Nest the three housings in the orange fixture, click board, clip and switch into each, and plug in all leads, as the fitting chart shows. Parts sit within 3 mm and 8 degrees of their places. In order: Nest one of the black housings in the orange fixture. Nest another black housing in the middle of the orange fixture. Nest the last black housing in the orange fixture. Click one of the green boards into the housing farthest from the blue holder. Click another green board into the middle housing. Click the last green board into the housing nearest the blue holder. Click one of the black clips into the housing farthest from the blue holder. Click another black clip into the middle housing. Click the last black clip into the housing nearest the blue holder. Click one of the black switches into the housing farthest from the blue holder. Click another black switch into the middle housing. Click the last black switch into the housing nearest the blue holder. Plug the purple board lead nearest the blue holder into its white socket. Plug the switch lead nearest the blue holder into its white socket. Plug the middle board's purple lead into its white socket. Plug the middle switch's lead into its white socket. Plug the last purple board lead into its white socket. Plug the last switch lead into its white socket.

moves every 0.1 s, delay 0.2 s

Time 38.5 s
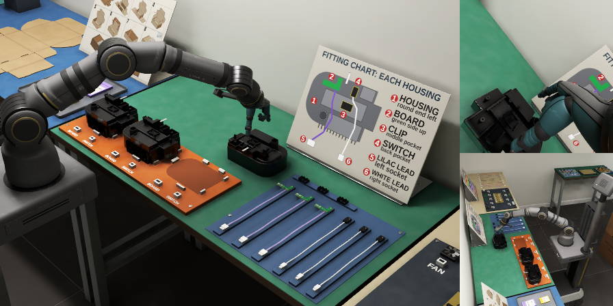C533 R517743657499600500561500580060t513490603i513589604m505536562e430674618

hold
hold
hold
hold
R499499499
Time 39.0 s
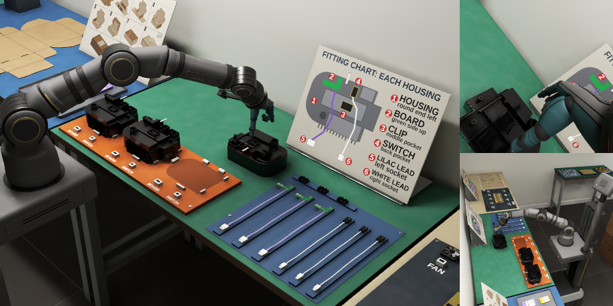C533 R519744658500600500561500579060t513490603i513589604m505536562e431677619

hold
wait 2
R500507500
R500515501500499500500
R501525501
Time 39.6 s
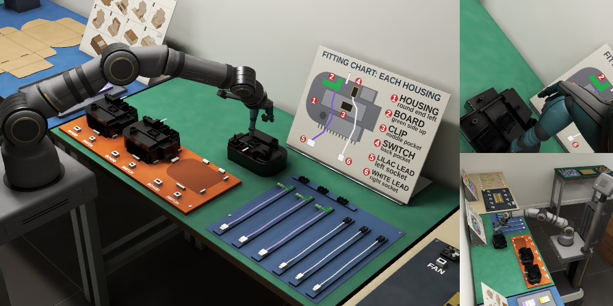C533 R518744658500600500561500579060t513490603i513589604m505536562e431676618

R501530501
R500529500
R500523499
R500513499
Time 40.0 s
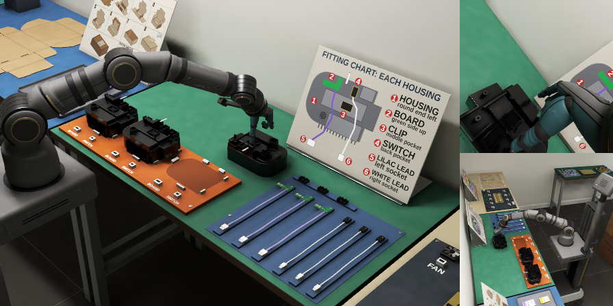C533 R519751658500600500560500580060t513490603i513589604m505536562e433680618

hold
R500501500
Rt500508502i500498501
Rt500514502i500492502
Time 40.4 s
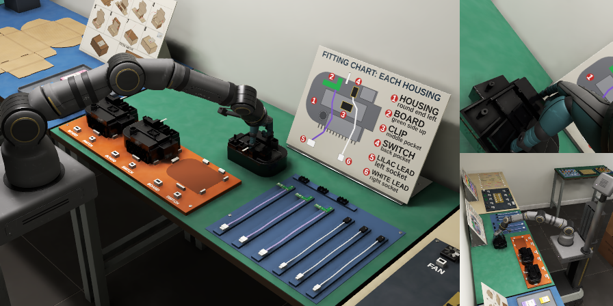C533 R518757658500600500560500580060t513489603i513589604m505536562e434683618

Rt500517501i500489501
Ri500493501
Rt500506501i500498501
Rt499508501i500490502m500500499
Rt499514501i500481502m500500498
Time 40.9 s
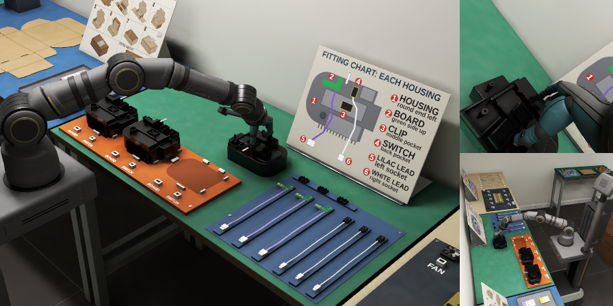C533 R518757658500600499560501580050t513497604i513583605m505536562e434683618

Rt500522501i501476502m500500497
Rt501524501i501480502m500500497
Rt501523501m500500497
Rm500500497
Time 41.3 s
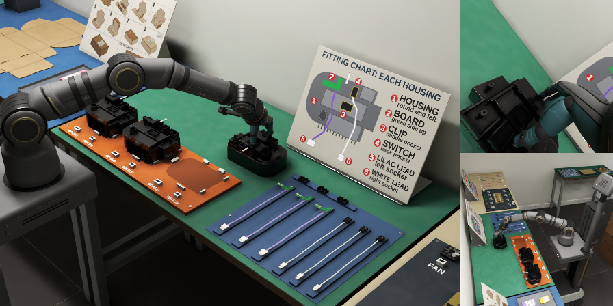C533 R519757658500600500560500580050t513496604i512581606m505536560e434683619

hold
Rm500500497
hold
R500501500
R500495500t500523501m500501498
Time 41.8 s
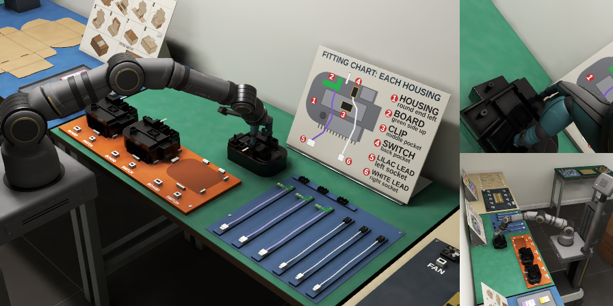C533 R519757658500600500560500580050t513496604i513581606m505536555e434683619

R500485500
R500466500
R500450499
R497446497500503500500
R494454494500507501500
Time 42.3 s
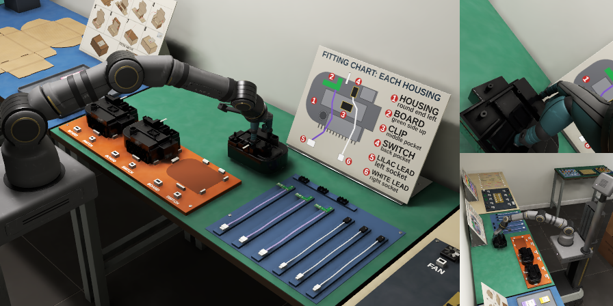C533 R519752658500600500560500580050t512497604i513582606m505537553e433680618

R492469493500514501500
R492483493500519500500
R493492492500523500500
R492495492500523500500
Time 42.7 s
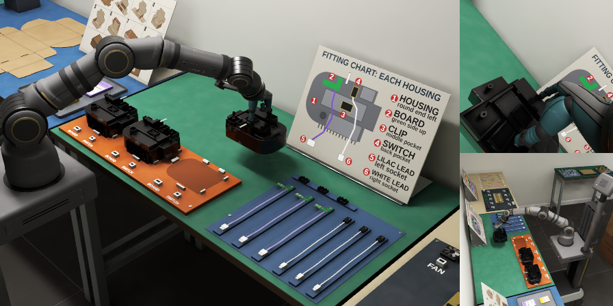C533 R517736657500600500566500575050t512497604i513582606m505537553e428670618

R491496492500523500500e479485517
R490497491499523500500
R490497491499523500500
R491497491499523500500t502522500m500501500
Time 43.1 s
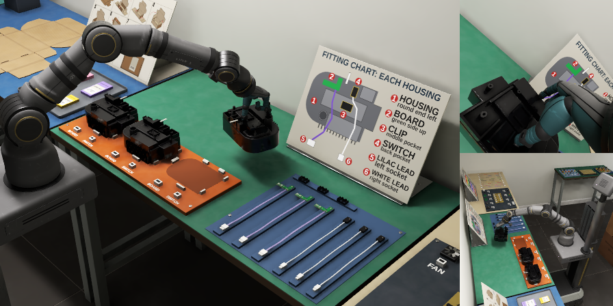C533 R515734654500600501583500556050t512497604i513582606m505537553e421662622

R491498491500523500500
R490498491500523500500
R490498491500524501500
R490498491499523501500
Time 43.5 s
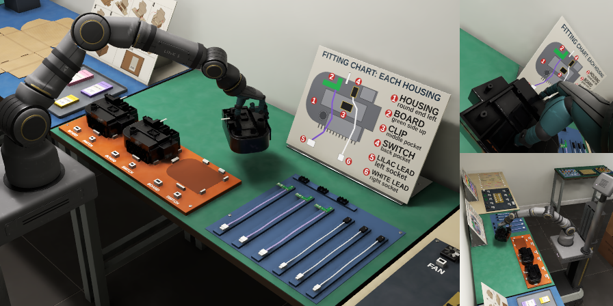C533 R511733650500600500596500527050t513497604i513582606m505538553e413660629

R490498491499523500500
R489498491499523500500
R488498491500524500500
R488499491500524500500
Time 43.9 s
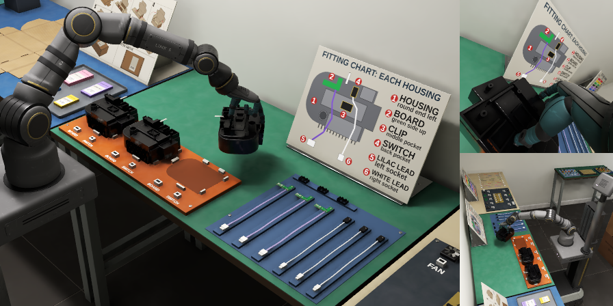C533 R507733647500600500600500498050t513497604i513582606m505538553e407661637

R488499491500523500500
R487499491499523500500
R487499491499523501500
R487499492499523501500
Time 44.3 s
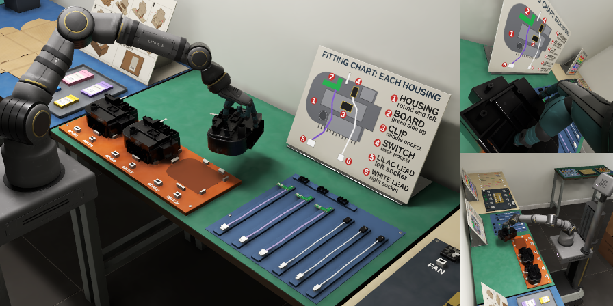C533 R503732644500600501595500469050t513497604i513582606m505538553e401664645

R487499492500523500500
R487500492500523500500
R486500491500524500500
R487499492500523501500e498516510
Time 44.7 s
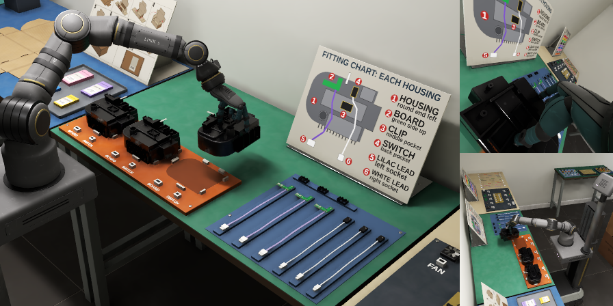C533 R498732641500600500582500443050t513497604i513582606m505538553e398669650

R487499492500523501500
R487500492500523501500
R487500492499523500500
R486500492499523500500
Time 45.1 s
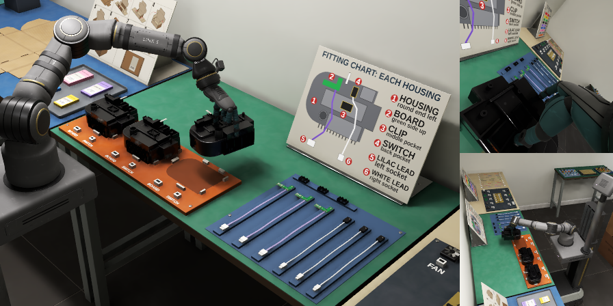C533 R493732638500600501563500422050t513497604i513582606m505538553e397675654

R486500493500523500500
R486500493500523501500
R487501494500524501500
R487501494500523501500
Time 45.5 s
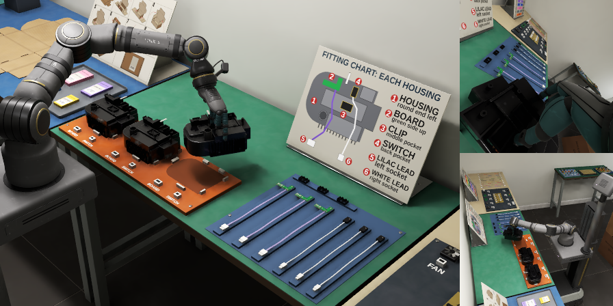C533 R489733636500600500541500409050t513497604i513582606m505538553e397678656

R486501495500523500500
R486501495500523500500
R486502495500523500500
R486502495500523501500
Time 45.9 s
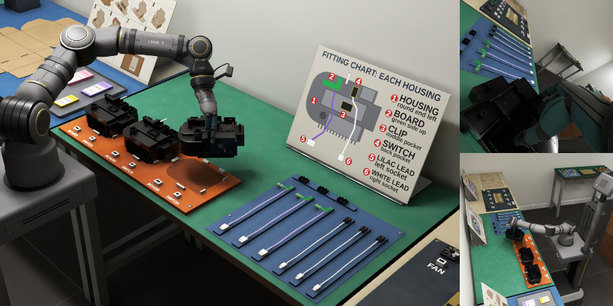C533 R483733634500600500509500400050t513497604i513582606m505538553e400681656

R486501496500523500500
R486501495500524500500
R487502495500524500500
R488503495501523501500
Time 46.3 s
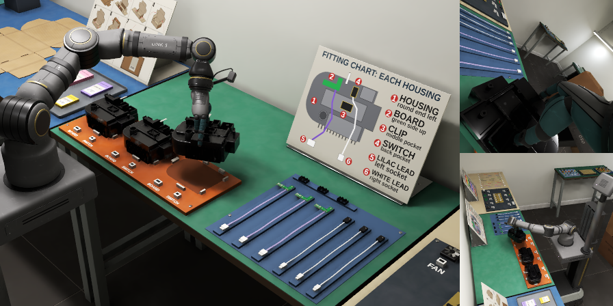C533 R478734632500600500480500402050t513497604i513582606m505538553e402682655

R489504496501523501500e509506497
R489507496501522500500
R490519497500517500500
R491531497500511500500
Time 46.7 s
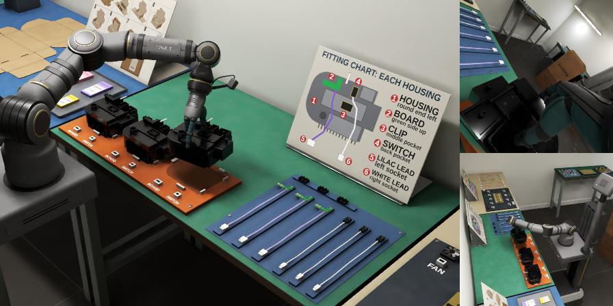C533 R473735631500600500453500412050t513497604i513582606m505538553e405684654

R494534498
R497527499
R499515499
hold
